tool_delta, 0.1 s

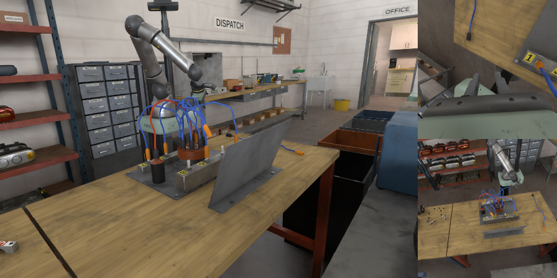R -44 228 1345, 12 90 43, -26 45 -86, 35. Base. Camera 444, -1 29 96, 100 5 0

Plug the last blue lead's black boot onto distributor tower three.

R521489538499490511500 B500500500
